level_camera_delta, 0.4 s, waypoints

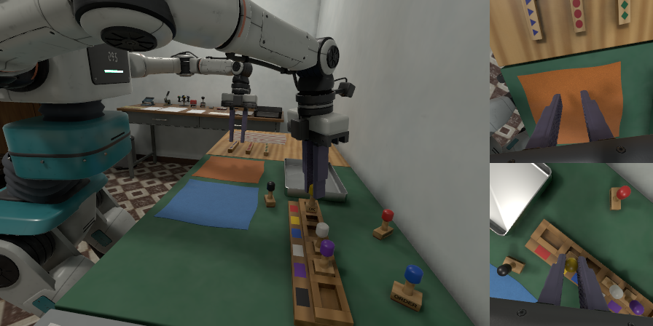R 160 220 472, 15 99 6, 37 0 -93, 19. L -19 227 905, -3 98 -19, 99 0 -16, 32. Base. Camera 1094, 2 34 94, 100 -5 0

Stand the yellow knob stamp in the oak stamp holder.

R506513501500499499481 L500500500500500500500 B500500500
